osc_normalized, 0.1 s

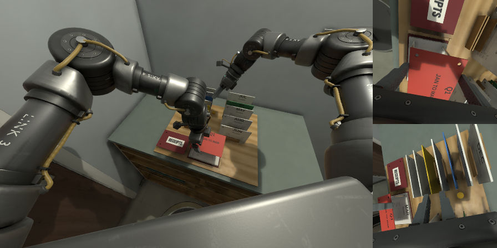R 629 -263 185, 2 49 -87, 84 -48 -25, 20. L 415 -138 117, 11 -22 -97, 84 -49 21, 104. Base. Camera 125 -14 610, 62 -11 -78, -18 -98 0

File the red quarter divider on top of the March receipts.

[0.141, -0.007, -0.017, -0.054, -0.097, -0.002, 0.63, -0.012, 0.008, -0.030, 0.054, 0.081, 0.000, -0.71, 0.000, 0.000, 0.000]
